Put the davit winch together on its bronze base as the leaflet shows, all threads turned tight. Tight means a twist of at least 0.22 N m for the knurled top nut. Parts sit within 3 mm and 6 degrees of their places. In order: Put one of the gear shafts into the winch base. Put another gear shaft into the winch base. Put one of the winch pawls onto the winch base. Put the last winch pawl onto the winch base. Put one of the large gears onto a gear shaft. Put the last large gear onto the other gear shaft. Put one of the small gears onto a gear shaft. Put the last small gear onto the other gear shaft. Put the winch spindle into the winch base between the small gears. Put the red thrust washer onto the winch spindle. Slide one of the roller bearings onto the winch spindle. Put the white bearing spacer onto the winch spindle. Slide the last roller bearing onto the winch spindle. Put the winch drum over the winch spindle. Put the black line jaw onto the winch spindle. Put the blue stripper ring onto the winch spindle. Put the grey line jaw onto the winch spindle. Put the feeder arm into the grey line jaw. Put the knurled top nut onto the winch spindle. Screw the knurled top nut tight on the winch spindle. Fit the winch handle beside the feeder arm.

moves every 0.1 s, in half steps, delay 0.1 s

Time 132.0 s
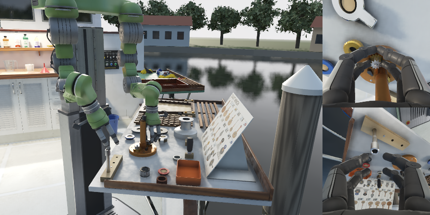C517 R452598471536591518459499591027t518478646i518520646m482521646r482479646e396559527 L489624539500600500549500413000t518508644i518494643m482483647r482518647e458568609

R500520502498500500500i500503501 Lt500495498i500508497m500516494r500484494
R498518502t500502501i500499501m500499501r500501501 Lt500488494i500517491m500524489r500476489
R498510502t500505500i500496500r500504500 Lt500488495i500516492m500524489r500476489
R498504502t500506500i500495500m500495500r500505500 Lt500492496i500511494m500523490r500477490
R500500502t500506500i500495500m500495500r500505500 Lt500499500i500501500m500513496r500487496
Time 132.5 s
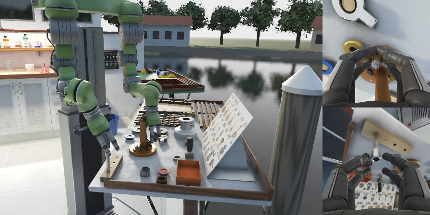C517 R452604471536592517458500591021t518482647i518518646m482519646r482482646e396561528 L489624539500600500549500413000t518506643i518495642m482483646r482517646e458568609

Rt500505500i500495500m500496500r500505500 Lt500505502i500493503m500505499r500495499
Rt500501500i500499500m500495500r500505500 Lt500505502
Ri500500499m500495500r500505500 Lt500503501i500496501m500507498r500493498
Rm500495500r500505500 Lt500495498i500508497m500516494r500484494
Rt500500499m500495500r500505500 Lt500488494i500517491m500524489r500476489
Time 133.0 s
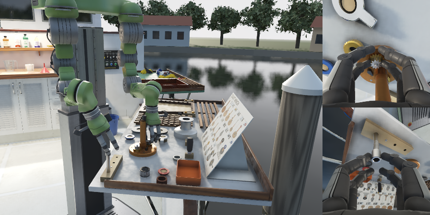C517 R452604471536592517459500591018t518484647i518518647m482512646r482489647e396561528 L489624539500600500549500413005t518511645i518490645m482483647r482518647e458568609

Rm500495500r500505500 Lt500488495i500516492m500524489r500476489
Rm500495500r500505500 Lt500492496i500511494m500523490r500477490
Rt500502499i500498499m500499499r500502499 Lt500499500i500501500m500513496r500487496
Rt500509497i500489496m500490495r500510495 Lt500505502i500493503m500505499r500495499
Rt500515494i500480492m500482490r500519489 Lt500505502
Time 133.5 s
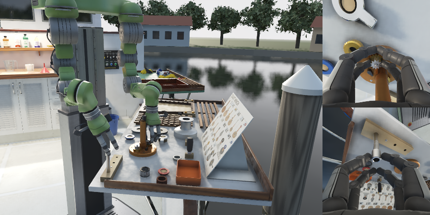C517 R452604471536592517459500591018t518484647i518518646m482507647r482493647e396561528 L489624539500600500549500413000t518507643i518495643m482483646r482517646e458568609

Rt500517492i500476489m500477487r500522486 Lt500503501i500496502m500507498r500493498
Rt500516493r500522488 Lt500495498i500508497m500515494r500484494
Lt500488494i500517491m500524489r500476489
R500494502r500521488 Lt500488494i500517491r500475489
R500490502 Lt500492496i500511494m500523490r500477490
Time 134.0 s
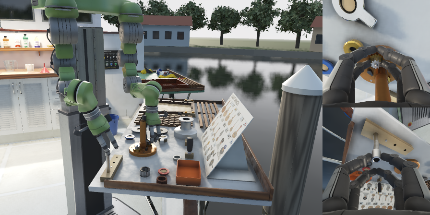C517 R452604471536592517459500591013t518486646i518516646m482506645r482495645e396561528 L489624539500600500549500413000t518507644i518495643m482483646r482517646e458568609

Lt500499500i500501500m500513496r500487496
Lt500505502i500493503m500505499r500495499
Lt500505502
Lt500503501i500496501m500507498r500493498
Lt500495498i500508497m500515494r500484494
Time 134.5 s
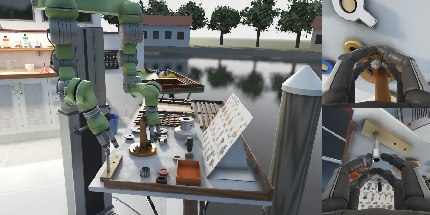C517 R452603471536592517459500591013t518486646i518516646m482506645r482495645e396561528 L489624539500600500549500413005t518511645i518490645m482483647r482518647e458568609

Lt500488494i500517491m500524489r500476489
R501498504 Lt500488495i500516492m500524489r500475489
Lt500492496i500511494m500523490r500477490
Lt500499500i500501500m500513496r500487496
Lt500505502i500493503m500505499r500495499
